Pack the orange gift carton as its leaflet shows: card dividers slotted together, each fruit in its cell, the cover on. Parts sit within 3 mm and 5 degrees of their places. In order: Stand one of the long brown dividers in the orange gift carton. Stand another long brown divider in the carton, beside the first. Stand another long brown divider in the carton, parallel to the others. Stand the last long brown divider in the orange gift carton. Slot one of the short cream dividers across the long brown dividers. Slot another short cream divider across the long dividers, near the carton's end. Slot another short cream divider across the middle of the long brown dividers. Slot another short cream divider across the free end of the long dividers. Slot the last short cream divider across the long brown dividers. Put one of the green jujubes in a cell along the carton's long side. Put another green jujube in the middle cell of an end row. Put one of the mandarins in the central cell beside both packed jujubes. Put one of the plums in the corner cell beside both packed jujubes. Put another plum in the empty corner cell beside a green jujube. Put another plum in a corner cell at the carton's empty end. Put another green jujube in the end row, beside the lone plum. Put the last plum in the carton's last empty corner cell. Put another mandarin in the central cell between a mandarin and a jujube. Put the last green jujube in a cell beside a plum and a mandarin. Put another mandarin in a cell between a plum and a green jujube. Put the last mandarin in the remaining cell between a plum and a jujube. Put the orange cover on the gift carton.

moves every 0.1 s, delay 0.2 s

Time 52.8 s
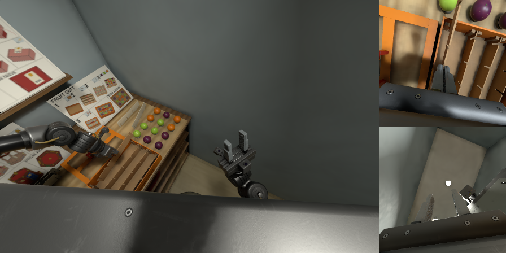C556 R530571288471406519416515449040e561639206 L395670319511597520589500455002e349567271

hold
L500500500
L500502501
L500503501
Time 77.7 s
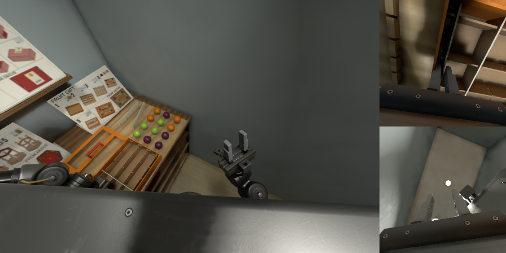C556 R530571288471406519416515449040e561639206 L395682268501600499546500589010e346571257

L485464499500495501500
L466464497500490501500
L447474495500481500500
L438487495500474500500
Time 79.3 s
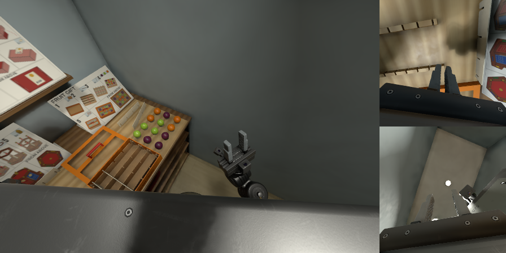C556 R530571288471406519416515449040e561639206 L311668262500600499423501564010e341545240

L445507496500482501500
L459511497500490501500
L478510499
hold
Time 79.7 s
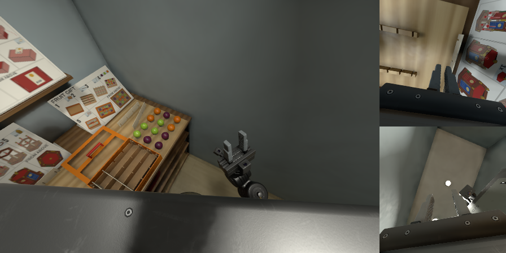C556 R530571288471406519416515449040e561639206 L293670260501600499411501546010e342558247

hold
hold
hold
L502506512
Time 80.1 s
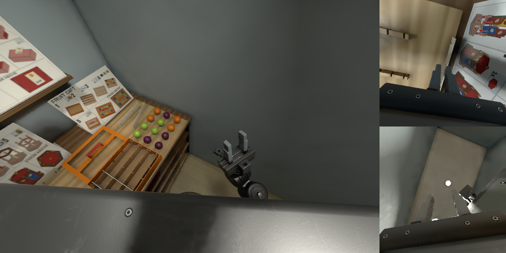C556 R530571288471406519416515449040e561639206 L290671260500600499411500546010e342561249

L504511524
L507518533
L506520531
L505524520
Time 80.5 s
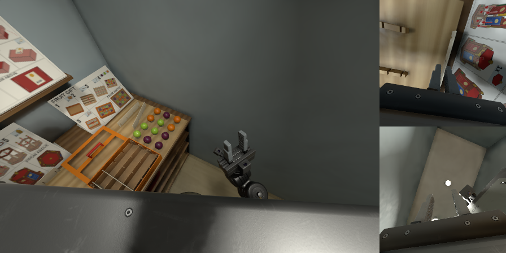C556 R530571288471406519416515449040e561639206 L291674267500600499411500546010e344565253

L501523508
L500516500501500500500
hold
hold
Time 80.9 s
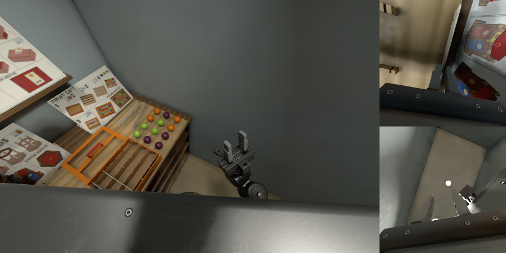C556 R530571288471406519416515449040e561639206 L292683272500600499411500546010e347576258

hold
hold
hold
L500500500500500500490
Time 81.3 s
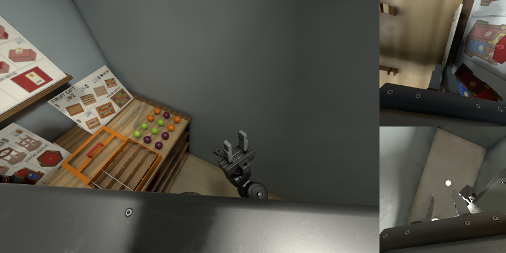C556 R530571288471406519416515449040e561639206 L292683272500600500411500546010e347577258

hold
hold
hold
L500497500
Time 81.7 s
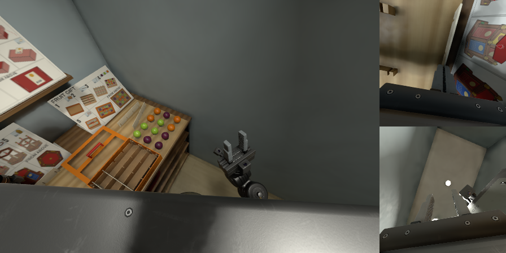C556 R530571288471406519416515449040e561639206 L292683272500600500411500546002e347577258

L500485500
L500469500
L500450500
L504440500
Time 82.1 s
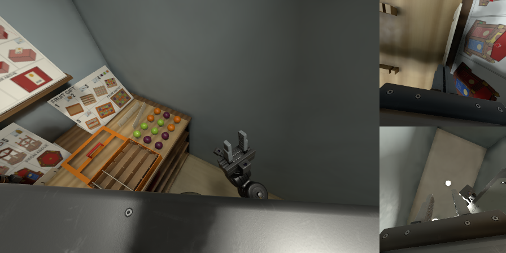C556 R530571288471406519416515449040e561639206 L292678272500600500411500546002e345570256

L516441504500502499500
L532452510499505499500
L549470517499513499500
L560486522499520498500
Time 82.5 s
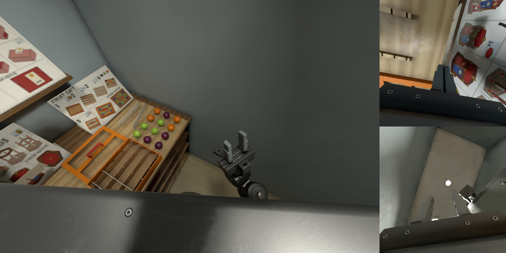C556 R530571288472406519416515449040e561639206 L297657274500600500412500548002e341550245

L567497524499526498500e500493489
L568500525499529498500e500500496
L568500525500531498500
L568500523500531497500
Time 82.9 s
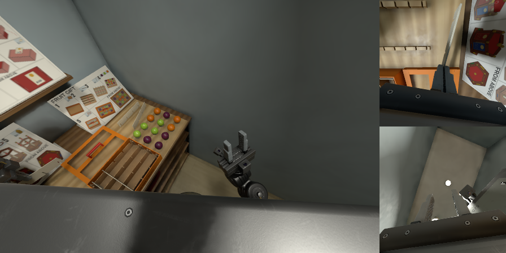C556 R530571288471406519416515449040e561639206 L325653284501600499435502576002e341545239

L568501522500530497500
L568502520500530497500
L568503519500530497500
L568504517500530497500
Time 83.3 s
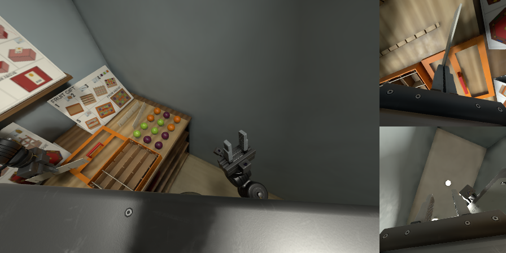C556 R530571288472406519416515449040e561639206 L348653291503600498466503594002e341547243

L569505514500530497500
L570505512501530497500
L569507508501530498500
L570508504501530498500
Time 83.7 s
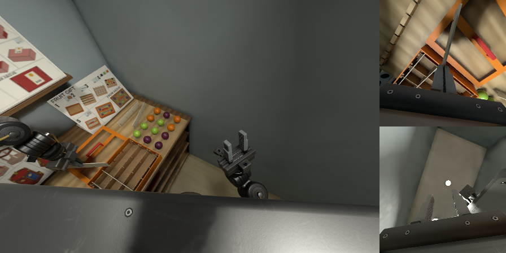C556 R530571288471406519416515449040e561639206 L374655297505600497506503600002e343555255

L568510501501526498500e516526545
L566511500501521497500
L554511500501513498500
L541510499500507499500
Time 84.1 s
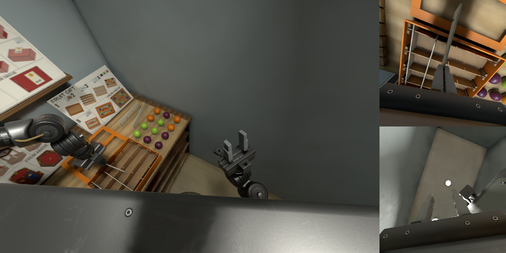C556 R530571288472406519416515449040e561639206 L400658298507600496541501591002e348565272

L521506499
L508502499
hold
hold
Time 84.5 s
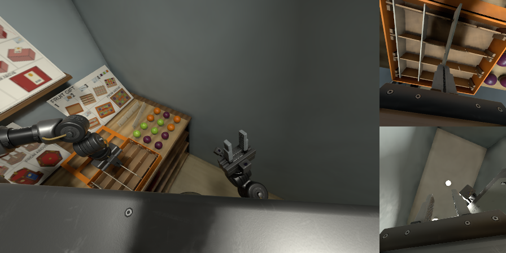C556 R530571288472406519416515449040e561639206 L411661298507600496546500589002e353571280

L500500500
L500503501
L500508501
L499511500
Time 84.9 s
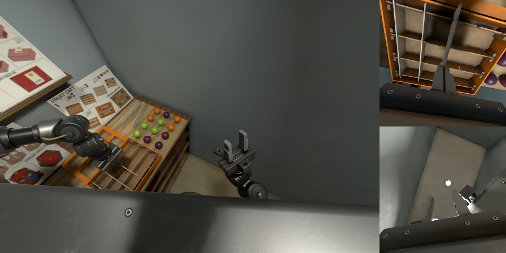C556 R530571288471406519416515449040e561639206 L411661298507600496546500589002e353571280

L499511499
L498508501
L497504502
L498504502501500502500
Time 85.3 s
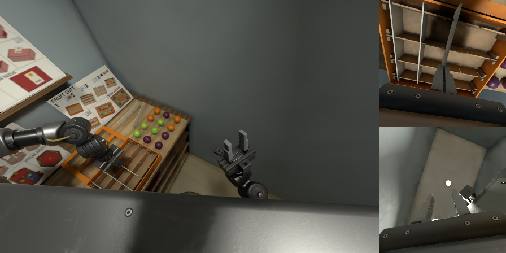C556 R530571288471406519416515449040e561639206 L411665298507600496546500589002e354573280

L500506500502500505500
L501511499503500506500
L501513499502500504500
L501518499502500502500
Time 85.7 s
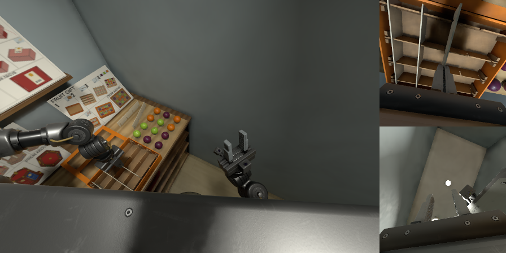C556 R530571288472406519416515449040e561639206 L410667298502600498546501589002e355575282

L501524500501500501500
L500529500
L500529500
L499522500
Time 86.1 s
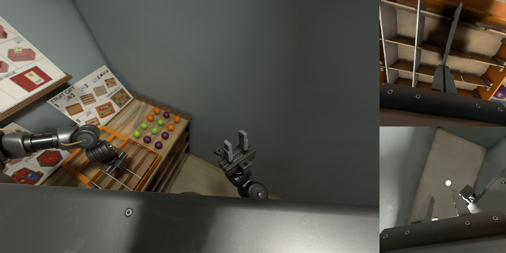C556 R530571288471406519416515449040e561639206 L411676298500600499546500589002e358580282

L499512500
hold
hold
hold
